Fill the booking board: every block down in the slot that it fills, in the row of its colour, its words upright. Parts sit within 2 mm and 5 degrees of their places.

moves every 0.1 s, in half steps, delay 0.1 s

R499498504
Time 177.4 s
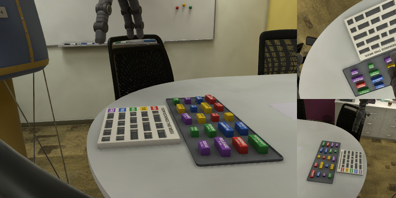C518 R481506413500600500539500592153t500408677i515590678m485590678e385391369

hold
R498496502
R498496502
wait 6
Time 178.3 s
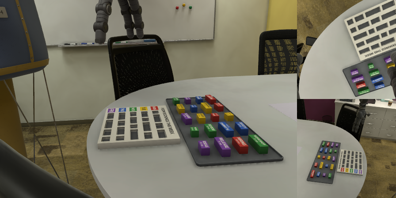C518 R481506413500600500539500592153t500408677i515590678m485590678e385391369

B501500505
B503499518
B506499535
B510499550
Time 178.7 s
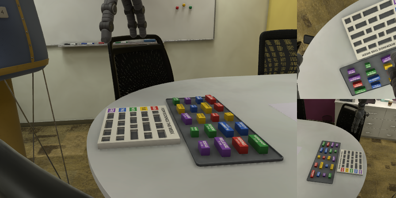C518 R485506418500600500536500593153t500408677i515590678m485590678e388391370

B512499561
B513498567
B513498569
B512499564
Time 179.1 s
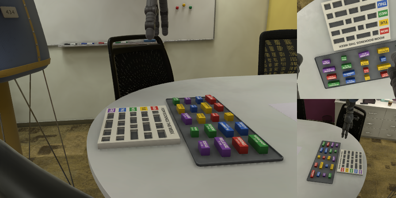C518 R507506446500600500518500598153t500408677i515590678m485590678e418391381

B510499554
B507499540
B504500523
hold
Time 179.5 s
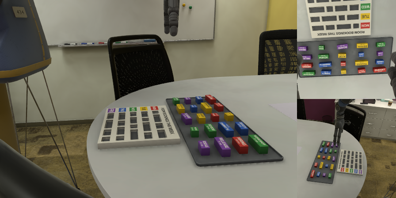C518 R520506471500600500504500600153t500408677i515590678m485590678e444391395

hold
hold
hold
hold
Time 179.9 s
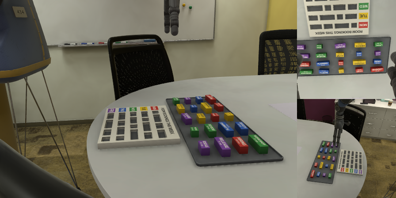C518 R520506472500600500504500600153t500408677i515590678m485590678e446391396

hold
hold
hold
R501508508500506500500t500508500i500492500m500492500
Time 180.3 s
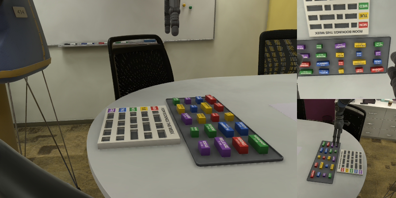C518 R521506472500600500504500600153t500408677i515590678m485590678e446391396

R505520519500512500500t500512500i500488500m500488500
R511536530500518500500t500511500i500489500m500489500
R516546537500522500500t500509499i500490499m500490499
R517552541500528500500t500507500i500489500m500489500
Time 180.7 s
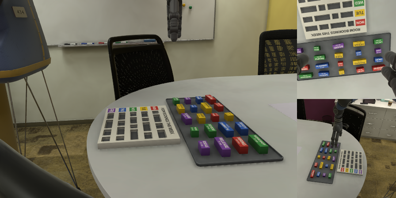C518 R523512476500600500514500599135t500420677i515578679m485578679e450394398

R515552541500530500500t500506500i500489500m500489500e542536529
R515552541500532498500t500506500i500489500m500489500
R515552541500534498500t500507500i500489500m500489500
R515552541500536498500t500507500i500489500m500489500
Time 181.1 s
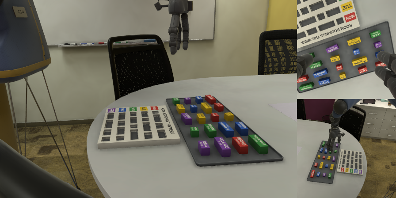C518 R527525485499600500539500592110t500430677i515562678m485562678e461403406

R517552541500536498500t500508500i500489500m500489500
R517552541500536500500t500509500i500488500m500488500e537544531
R515552541500536500500t500509500i500488496m500488496e537546533
R515552541500538498500t500509500i500488490m500488490e535548530
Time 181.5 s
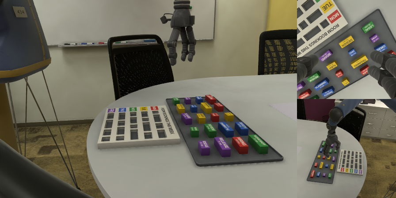C518 R531535492499600500559501581089t500439677i515550678m485550678e467410411

R515552541500538498500t500509499i500487483m500487483e533550530
R517552541500538498500t500509499i500489486m500489486e533552532
R517552541500536498500t500511492i500490492m500490492e531552532
R515552541500536498500t500512487i500490497m500490497e531552534
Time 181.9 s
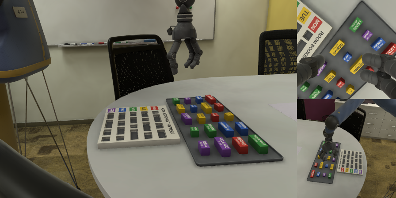C518 R536548502500600500581500559057t500453675i515532661m485532661e476422420

R515552541500536500500t500513484i500494499m500494499e529554533
R517552541500534500500t500511489i500495500m500495500e528554537
R517552541500532498500t500509494e526554537
R516552539500532498500t500507499e525556535
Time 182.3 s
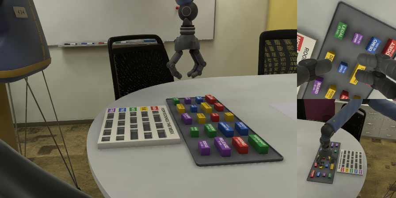C518 R539558509499600500592501539036t500467659i515525660m485525660e480430426

R514554537500532498500t500505500e523556534
R513558533500528498500t500499500e519556530
R509558528500524498500t500503500e517554529
R506548515500516498500
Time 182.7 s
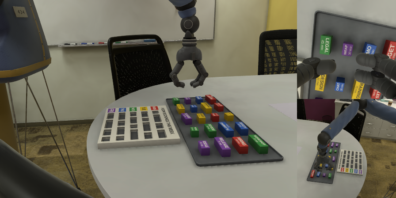C518 R543572516499600500599501516031t500471658i515524660m485524660e485443435

R499536506500508498500
R498518502
hold
R498496502500500500500
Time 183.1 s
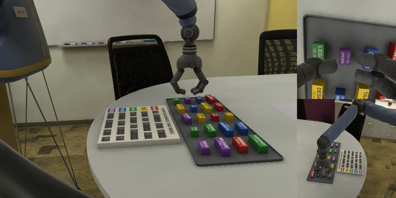C518 R543577517500600500599500513027t500475659i515524660m485524660e486447436

hold
R498500500
R496514499
R494528501500502500500
R494528501
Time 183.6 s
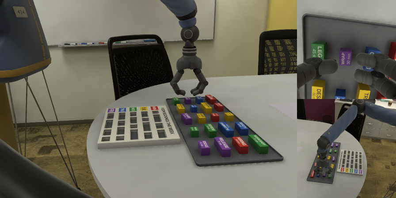C518 R542581517500600500599500512027t500475659i515524660m485524660e487449435

R498520502t500503500i500496500m500496500
R498510502t500504500i500495500m500495500
R497504504t500504500i500495500m500495500
Rt500504500i500495500m500495500
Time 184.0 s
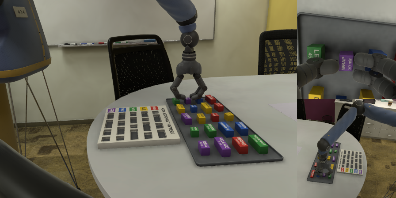C518 R542584517500600500599500512021t500477659i515520660m485520660e487451436

R498498502t500499500i500495500m500495500
Rt500499499i500499499m500499499
Rt500502498i500499498m500499498
Rm500500499
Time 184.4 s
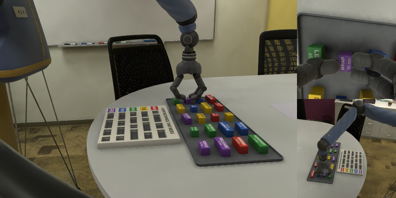C518 R542584517500600500599500512019t500477658i515518660m485518660e487452436

Rt500504499i500498500m500498500
Ri500498500
hold
R500492502m500497499
R500480502e499488504
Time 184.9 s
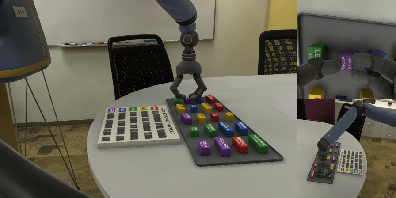C518 R542584517500600500599500512018t500478658i515518660m485518660e487452435

R493462495500492500500i500497499e495468495
R481442483498476498500e488454476
R462442459498460498500e480450452
R444460438500446498500e471454428
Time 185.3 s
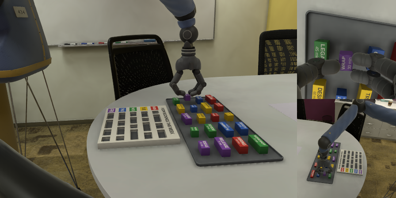C518 R540575514501600500597499523017t500479658i515518660m485518660e484442430

R434482422500436498500e467460419
R431492417498430498500e463466417
R432496422498426498500e461470418
R432498424500424498500e459474420
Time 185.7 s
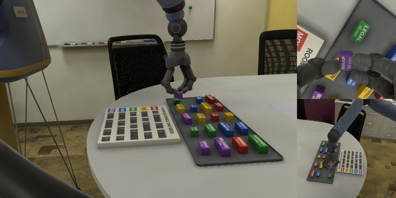C518 R526572498503600500576497565017t500479658i515518660m485518660e476433412

R434498424500424498500e456476422
R435498426502426498500e452500409
R439496429502426498500e450520402
R439498427502424498500e447520408
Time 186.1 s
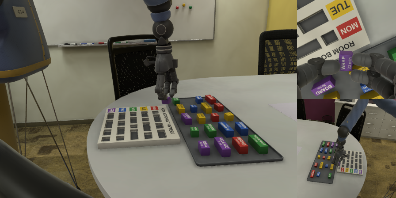C518 R513572482505600504531495595017t500479658i515518660m485518660e465431393

R441498429502424498500e441528405
R441496431502424500500e440528411
R441498431502424500500e436536410
R441496431502426498500e433534418
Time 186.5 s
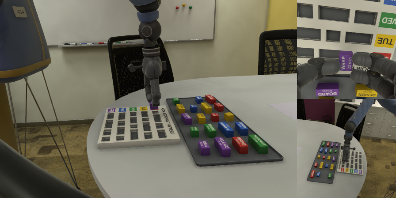C518 R502572469503600507482493598017t500479658i515518660m485518660e455435378

R439498429502426500500e430524421
R439498427502424500500e429528427
R437496427502424500500e425532429
R436498424502424502500e426524435
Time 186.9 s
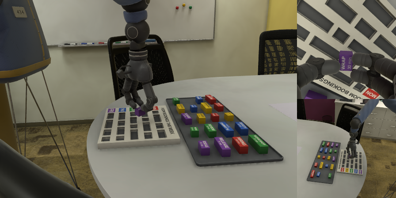C518 R489572454499599510434492574017t500479658i515518660m485518660e440440361

R432498420502426502500
R432496420502428502500
R432498422500434502500
R439498429500442502500e434504460
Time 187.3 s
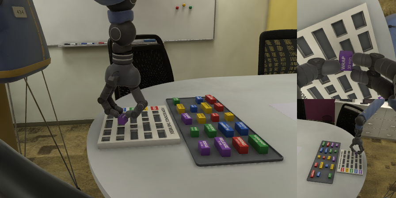C518 R473572435492599510403490524017t500479658i515518660m485518660e419445346

R451504443499454504500
R469508466500470502500
R484510485498484502500
R494504497498494502500
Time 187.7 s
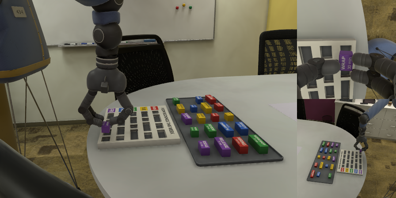C518 R464574424489599508401489495017t500479658i515518660m485518660e412446341

hold
hold
hold
hold
hold
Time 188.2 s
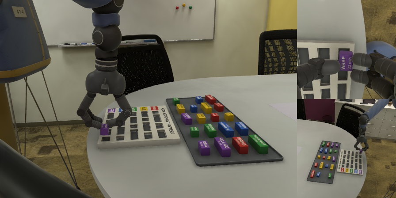C518 R464574424488599507401488494017t500479658i515518660m485518660e412445342

R497496504
hold
hold
R500496502
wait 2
R499498506
